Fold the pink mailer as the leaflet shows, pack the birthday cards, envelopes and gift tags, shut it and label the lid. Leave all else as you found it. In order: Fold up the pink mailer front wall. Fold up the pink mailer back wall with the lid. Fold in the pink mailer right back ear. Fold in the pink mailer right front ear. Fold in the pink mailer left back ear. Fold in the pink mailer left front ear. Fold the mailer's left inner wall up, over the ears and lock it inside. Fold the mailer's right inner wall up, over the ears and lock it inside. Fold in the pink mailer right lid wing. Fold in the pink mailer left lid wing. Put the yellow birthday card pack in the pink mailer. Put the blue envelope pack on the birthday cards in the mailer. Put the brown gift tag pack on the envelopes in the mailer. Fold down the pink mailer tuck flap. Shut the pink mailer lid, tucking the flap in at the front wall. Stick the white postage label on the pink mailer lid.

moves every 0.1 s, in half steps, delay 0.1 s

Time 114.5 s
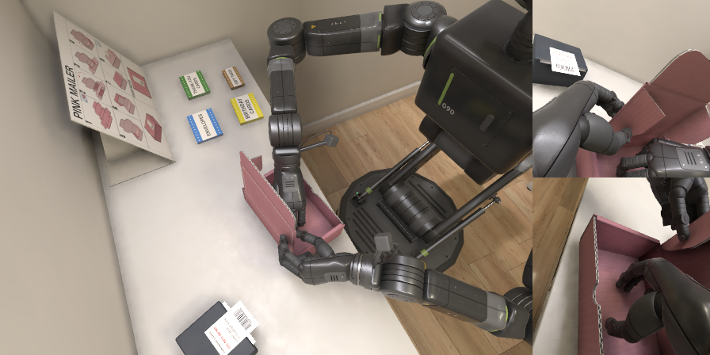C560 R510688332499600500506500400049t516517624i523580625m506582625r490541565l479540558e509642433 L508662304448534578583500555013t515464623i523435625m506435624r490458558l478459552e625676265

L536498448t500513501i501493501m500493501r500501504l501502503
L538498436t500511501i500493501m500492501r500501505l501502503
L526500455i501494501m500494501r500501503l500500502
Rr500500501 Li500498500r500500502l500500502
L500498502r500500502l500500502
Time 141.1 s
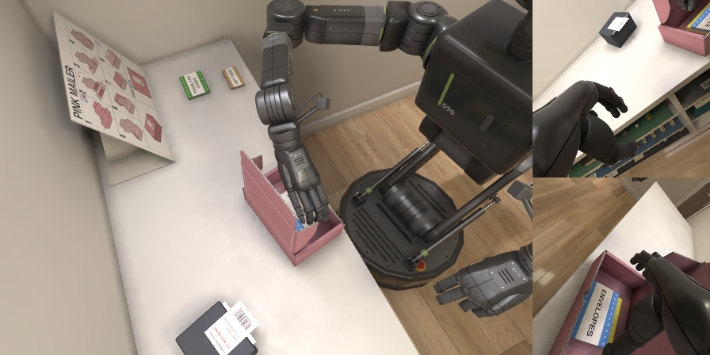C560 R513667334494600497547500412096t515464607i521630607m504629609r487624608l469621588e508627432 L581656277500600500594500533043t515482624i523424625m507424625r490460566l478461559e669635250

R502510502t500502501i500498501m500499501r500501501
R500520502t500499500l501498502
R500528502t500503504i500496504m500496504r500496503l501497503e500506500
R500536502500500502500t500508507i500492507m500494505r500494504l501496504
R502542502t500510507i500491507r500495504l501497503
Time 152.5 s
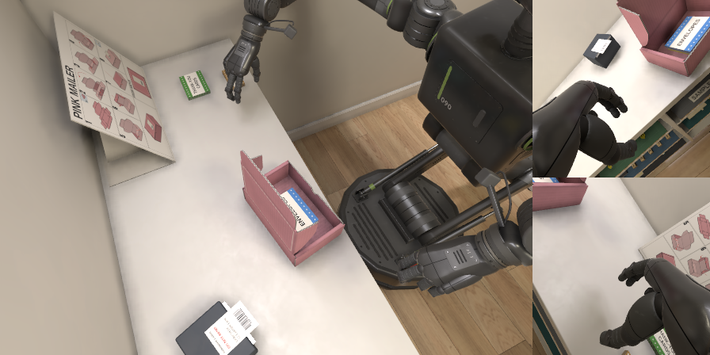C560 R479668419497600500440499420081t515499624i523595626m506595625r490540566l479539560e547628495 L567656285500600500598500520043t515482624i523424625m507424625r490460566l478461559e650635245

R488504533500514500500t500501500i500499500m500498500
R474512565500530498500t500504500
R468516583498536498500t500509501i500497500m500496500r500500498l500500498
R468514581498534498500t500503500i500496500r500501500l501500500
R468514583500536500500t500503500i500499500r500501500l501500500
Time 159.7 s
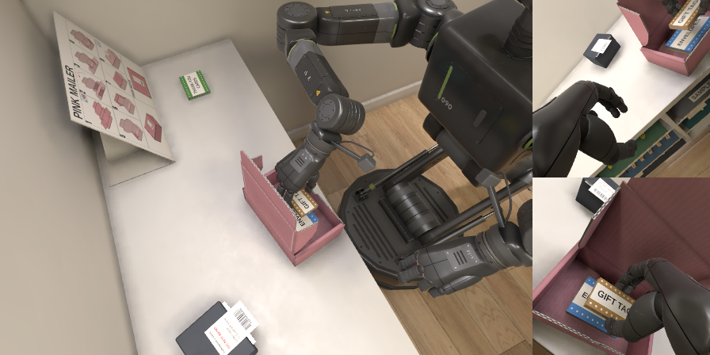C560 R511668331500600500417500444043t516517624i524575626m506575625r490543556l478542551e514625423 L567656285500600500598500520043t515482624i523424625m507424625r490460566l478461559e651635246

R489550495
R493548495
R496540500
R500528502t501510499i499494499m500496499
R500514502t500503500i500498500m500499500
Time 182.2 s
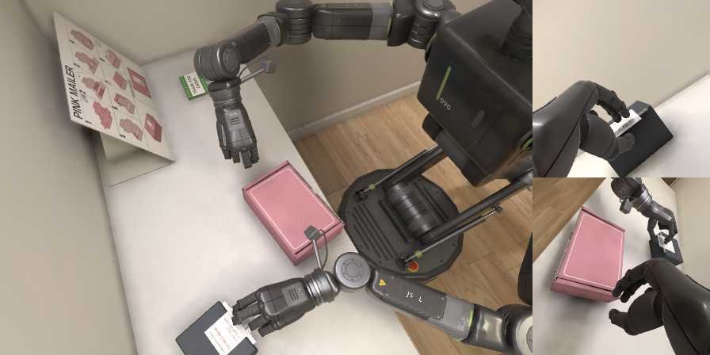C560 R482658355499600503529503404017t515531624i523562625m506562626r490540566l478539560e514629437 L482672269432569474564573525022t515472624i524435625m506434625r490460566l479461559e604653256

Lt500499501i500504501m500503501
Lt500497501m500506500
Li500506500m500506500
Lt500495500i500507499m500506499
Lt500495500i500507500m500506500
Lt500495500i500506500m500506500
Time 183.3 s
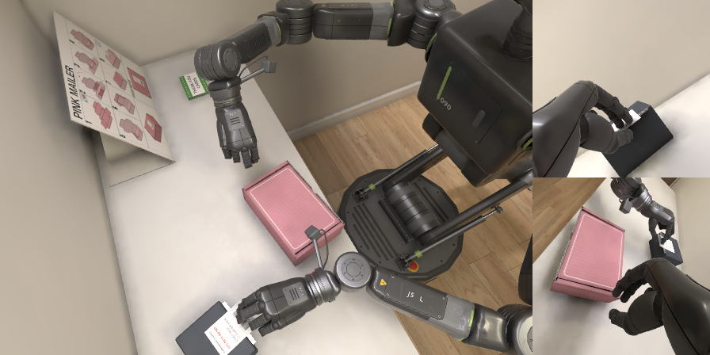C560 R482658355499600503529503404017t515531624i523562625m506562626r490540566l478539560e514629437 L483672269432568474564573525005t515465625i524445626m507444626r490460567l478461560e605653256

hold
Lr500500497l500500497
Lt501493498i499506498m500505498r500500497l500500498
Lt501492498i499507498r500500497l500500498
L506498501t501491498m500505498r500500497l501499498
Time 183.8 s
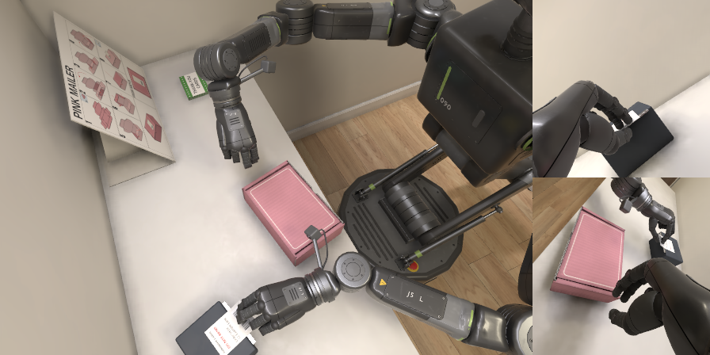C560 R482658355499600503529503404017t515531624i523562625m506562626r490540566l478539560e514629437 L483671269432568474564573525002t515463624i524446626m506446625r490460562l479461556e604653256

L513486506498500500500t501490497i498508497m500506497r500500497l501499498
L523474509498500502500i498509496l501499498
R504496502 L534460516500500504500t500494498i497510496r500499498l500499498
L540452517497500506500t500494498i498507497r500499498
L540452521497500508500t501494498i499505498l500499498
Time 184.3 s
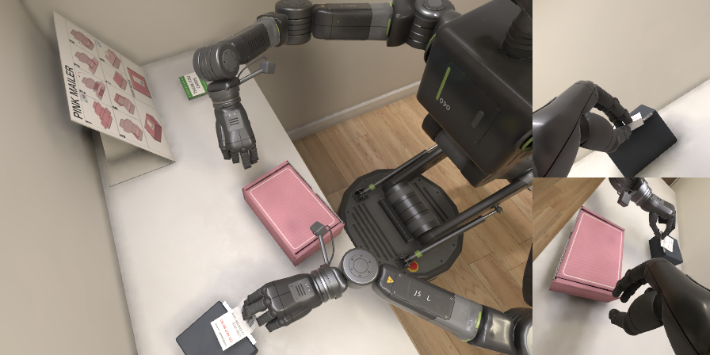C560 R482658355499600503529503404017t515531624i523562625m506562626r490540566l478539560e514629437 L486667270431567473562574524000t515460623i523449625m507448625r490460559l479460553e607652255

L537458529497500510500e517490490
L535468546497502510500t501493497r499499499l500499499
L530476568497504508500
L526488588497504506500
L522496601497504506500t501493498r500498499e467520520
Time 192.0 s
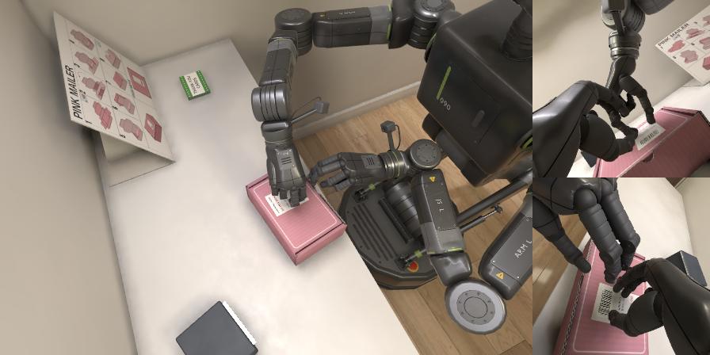C560 R510670338499600503525503403025t515529624i524567626m506569627r490540566l478539560e514635435 L527661336428568489567573510030t515476624i524430626m506430625r490460566l479461560e595665268

R507522505 L528464435506506463500e541434440
R502516500 L523462428506500463500e543428447
R502508502 L525462424506496463500
R500494504t500498500i500503500m500503500 L528466417506494463500
R497472508502502500500 L531472411506494464500
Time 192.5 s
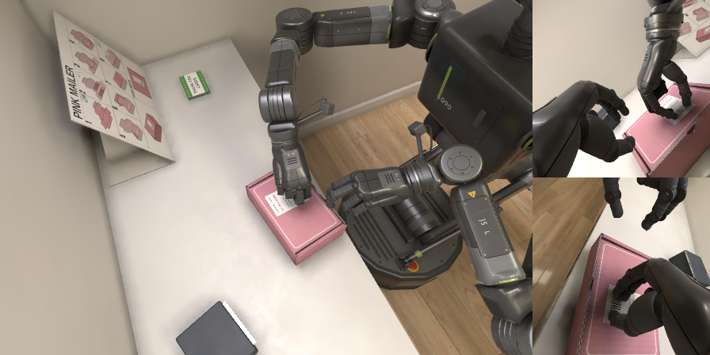C560 R511672339499600503525503403022t515528624i524565625m506565625r490540566l478539560e514636436 L534652316454588493587547514031t515476624i524430626m506430625r490460566l479461560e607647254

R490452519500506500500t500498500i500503500m500503500e498470514 L533474407506492468500
R483450538500510502500i500501500 L537478406506490470500
R473458557500514500500t500499500 L540482404506490468500e577460477
R463464572498518500500t500499500 L540482402508490469500
R458470580498520500500t500498500i500501500m500501500 L529486427507494477500
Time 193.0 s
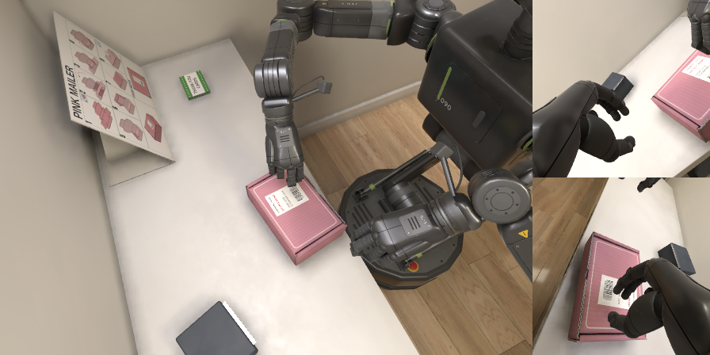C560 R507662348499600503516503401026t515527624i524568625m506568625r490540566l478539560e515630442 L543647293479598495595522522031t515476624i524430626m506430625r490460566l479461560e624638247

R456472583498522500500 L514494465
R456472583498522500500m500501500
R456470585498522500500i500501500
R458470584498522500500t500499500i500501500m500501500e527486564 L502498504
R458470582498522500500
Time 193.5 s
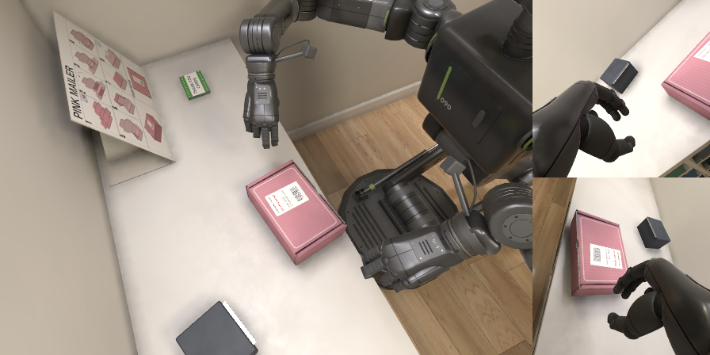C560 R495655370500600500496500400029t515525624i524569625m506569625r490540566l478539560e520629461 L546646285486599497596514524031t515476624i524430626m506430625r490460566l479461560e631635245

R468476565500516500500
R484488532
R497498506500502500500
R502500498
hold
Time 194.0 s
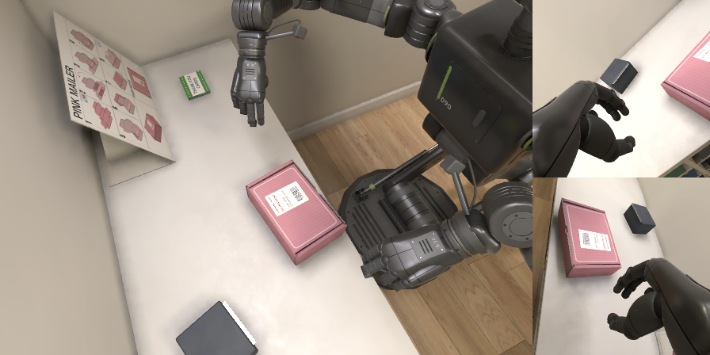C560 R490651380500600499486499401031t515524624i524570625m506570625r490540566l478539560e524627470 L546646285486599497596514524031t515476624i524430626m506430625r490460566l479461560e631635245

hold
hold
R502498500 L504498502
L504498502
hold
hold
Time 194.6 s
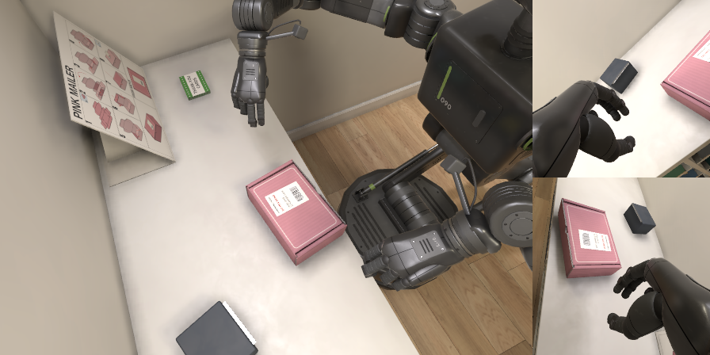C560 R490651380500600500486500401031t515524624i524570625m506570625r490540566l478539560e524627470 L546646286486599497596514524031t515476624i524430626m506430625r490460566l479461560e631635245

hold
hold
hold
hold
hold
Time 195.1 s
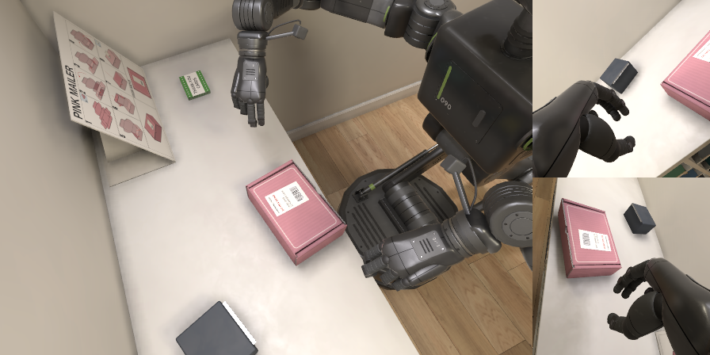C560 R490651380500600500486500401031t515524624i524570625m506570625r490540566l478539560e524627470 L546646286486599497596514524031t515476624i524430626m506430625r490460566l479461560e631635245

hold
hold
hold
hold
hold
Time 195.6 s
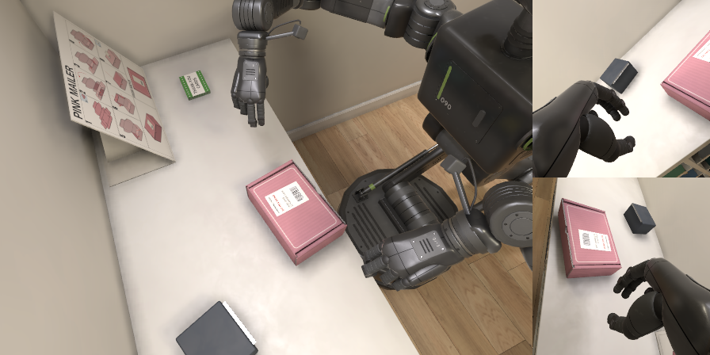C560 R490651380500600500486500401031t515524624i524570625m506570625r490540566l478539560e524627470 L546646286486599497596514524031t515476624i524430626m506430625r490460566l479461560e631635245

done
